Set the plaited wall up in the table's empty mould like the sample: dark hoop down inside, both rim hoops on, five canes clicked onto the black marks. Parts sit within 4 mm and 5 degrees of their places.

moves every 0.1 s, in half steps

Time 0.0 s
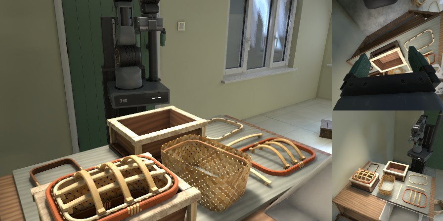C519 R483530537500600500596500529094e444470611

hold
B505500501
B519500504
B535500508
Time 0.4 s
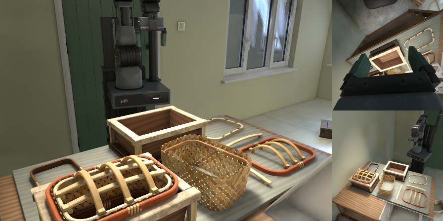C519 R484530533501600499595500530094e444470608

B544500511
B543501511
B533500509
B518500504
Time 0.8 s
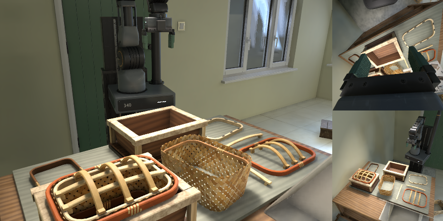C519 R492530518500600500595500533094e450470592

B512500508
B520501524
B537502542
B550503555
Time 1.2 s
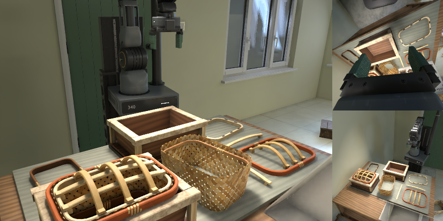C519 R499530514501600499592500539094e453470584

R503502497 B556503560
B554503559
B548502552
B536502539
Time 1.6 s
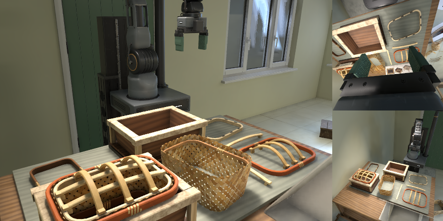C519 R525530502500600500584500555094e465470564

B520501521
hold
hold
hold
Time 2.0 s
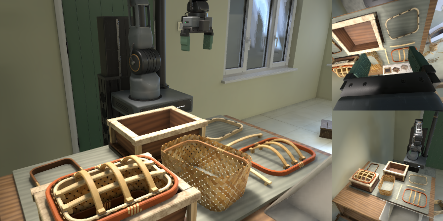C519 R527530501500600500583500557094e468470560

R501500498
hold
hold
hold
B500500500
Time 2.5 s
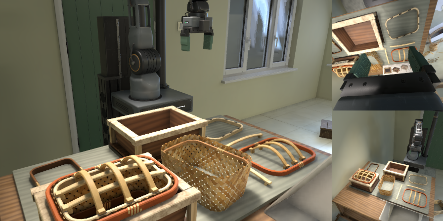C519 R527530501500600500583500557094e468470560

E490501
E465502
E436503
E417504
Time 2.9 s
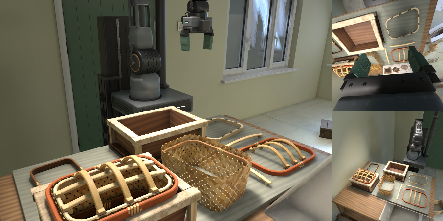C519 R527530501500600500583500556094e468470560

E420504
E445503
hold
hold
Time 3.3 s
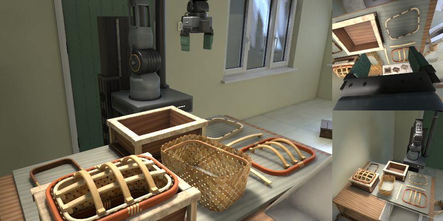C519 R527530501500600500583500556094e468470560

hold
hold
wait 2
R493500481500506500460
R487500461500514500460
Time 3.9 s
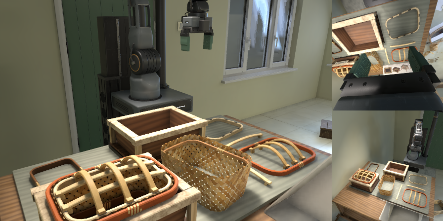C519 R527530500500600500583500555094e468470560

R481500432500522500460
R475500412500526500500
R470500397500528500460
R468502397500530500460
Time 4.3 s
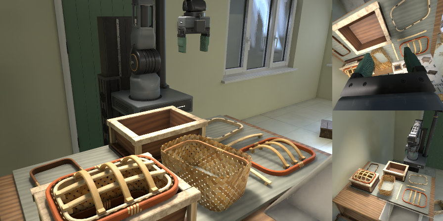C519 R522530483501600500592499540070e475470552

R471502405498534502464
R475500414498536502500
R475500412498538500500
R473502406500540500500
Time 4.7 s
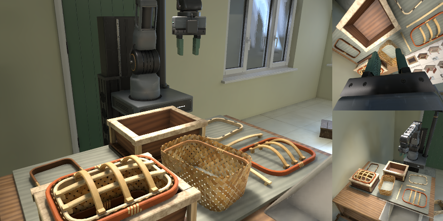C519 R517530464500600500599500515034e480471539

R473510408500538500500
R475518412498538500500
R478530422498538502500
R479544432498538502500
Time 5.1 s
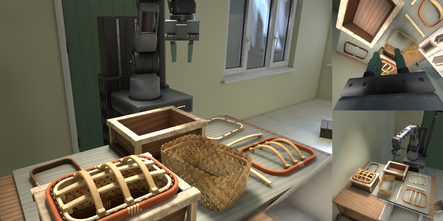C519 R512533445500600500599500487034e484476524

R484558447498538500500
R487566457500538500500
R491576467500538500500
R494586473500538500500
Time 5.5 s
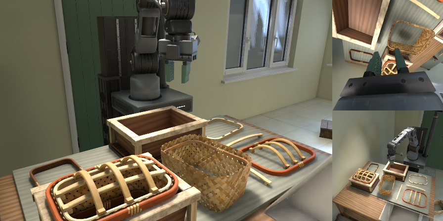C519 R509547435500600500592500460034e485481515

R495594484498538500500
R497600490498538500500
R498600494500536500500
R500596498500534500500
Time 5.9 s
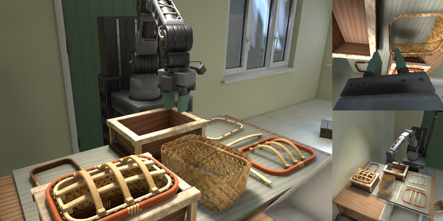C519 R508565433500600500579500439034e486486508

R500574500500526500500
R500548500500518500500
R500524500
hold
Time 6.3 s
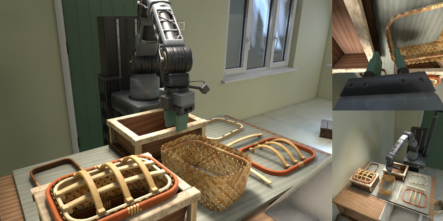C519 R508579433500600500568500426034e487489504

hold
hold
hold
R496516494498498500500
R495534488498496502496
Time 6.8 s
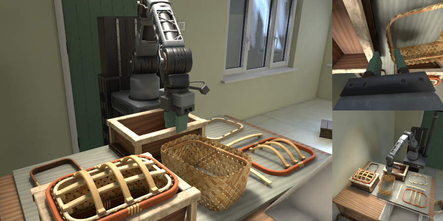C519 R508580432500600500568500427034e487490503

R495542488
R497540490
R496534496
R498530500
